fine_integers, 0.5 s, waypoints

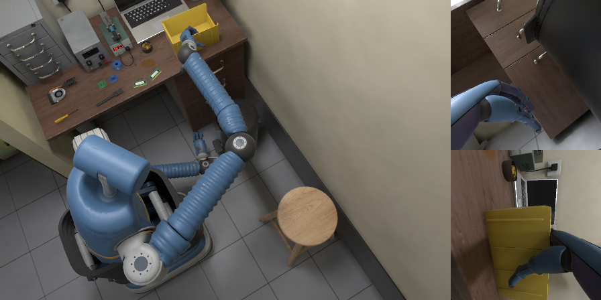R 691 579 817, 65 24 -72, -16 97 19, 42, tips 14 14 144, 21 75 141, 6 67 142, -10 67 137. L 521 387 206, 28 61 -74, -6 -76 -65, 25, tips 15 -22 144, 23 -61 142, 6 -61 142, -11 -62 138. Camera 339 -466 2155, 13 34 -93, 87 -49 -6
69075,57927,81737,-1073,23967,3006,4163,1448,1447,14436,2121,7495,14067,584,6725,14217,-1034,6742,13701,52106,38705,20645,-24226,1951,-3160,2467,1466,-2165,14440,2310,-6150,14205,591,-6115,14186,-1075,-6218,13770

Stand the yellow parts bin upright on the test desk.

67632,57338,88447,-1099,23847,3002,4939,1440,868,14337,2325,7433,14196,587,7430,14220,-1033,7524,13707,52099,38717,20658,-24207,1951,-3158,2471,1487,-2194,14428,2308,-6157,14203,545,-6155,14223,-1072,-6225,13766
